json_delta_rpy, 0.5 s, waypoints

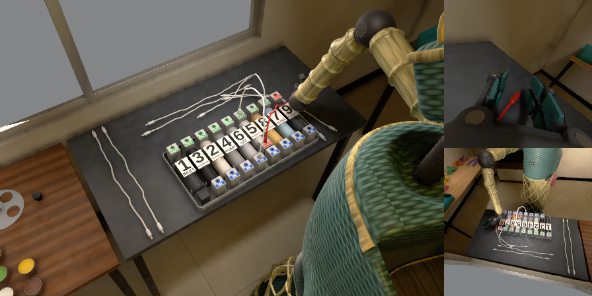R 913 -211 65, 78 -49 -38, -53 -85 -1, 44. Base. Camera -213 464 1295, 56 -14 -82, -22 -98 2

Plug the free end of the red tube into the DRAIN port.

{"arm": {"position": {"x": -2.2, "y": -3.4, "z": -22.4}, "rotation": {"roll": 1.6, "pitch": 2.8, "yaw": -17.9}, "grip": 0.25}, "base": {"forward": -0.1, "left": 0.0, "turn_left": 0.0}}
